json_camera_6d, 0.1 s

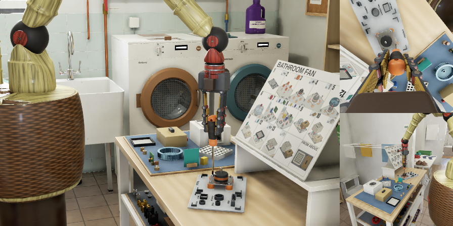R 139 44 1581, 0 97 24, -89 -11 45, 31. Base. Camera 616, 0 -97 -24
{"arm": {"position": [0.139, 0.044, 1.581], "rotation": [-0.459, 0.215, -0.862, -0.888, -0.112, 0.446], "gripper": 0.031}, "base": [0.000, 0.000, 0.000]}

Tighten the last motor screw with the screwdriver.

{"arm": {"position": [0.139, 0.045, 1.583], "rotation": [-0.832, 0.131, -0.538, -0.554, -0.194, 0.810], "gripper": 0.021}, "base": [0.000, 0.000, 0.000]}
